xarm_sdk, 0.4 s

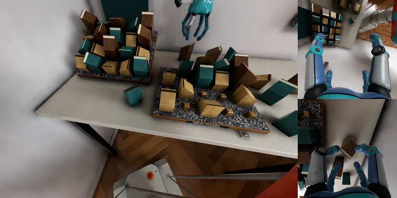R 537 -402 126, 1 1 -100, 36 -93 -1, 52, tips 0 -33 123, 33 0 123, 0 33 123, -33 0 124. L 449 15 515, 0 0 -100, -89 -45 0, 126, tips 0 73 123, 73 0 123, 0 -73 123, -73 0 123. Base. Head -23 50. Camera 148 -30 282, 59 -25 -77, -39 -92 0
right.set_servo_cartesian([537.0, -401.7, 125.8, -179.4, -0.6, 20.9])
right.set_gripper_position(354)
right.move_thumb(0.0, -32.9, 123.1)
right.move_index(32.9, 0.0, 122.6)
right.move_middle(0.0, 33.0, 123.5)
right.move_ring(-33.0, 0.0, 123.5)
left.set_servo_cartesian([448.9, 14.6, 515.2, -180.0, -0.1, -63.2])
left.set_gripper_position(850)
left.move_thumb(0.0, 72.7, 123.1)
left.move_index(72.8, 0.0, 123.1)
left.move_middle(0.0, -72.8, 123.1)
left.move_ring(-72.8, 0.0, 123.1)
base.move(0.0, 0.0, 0.0)
head.move(-22.8, 49.9)

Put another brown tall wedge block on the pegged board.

right.set_servo_cartesian([544.0, -404.1, 107.9, -180.3, -0.3, 19.1])
right.set_gripper_position(356)
right.move_thumb(0.0, -32.7, 123.2)
right.move_index(32.2, 0.0, 122.6)
right.move_middle(0.0, 32.5, 123.0)
right.move_ring(-32.5, 0.0, 123.0)
left.set_servo_cartesian([448.5, 14.3, 515.3, -180.0, -0.1, -63.1])
base.move(0.1, 0.0, 0.0)
head.move(-22.7, 49.8)
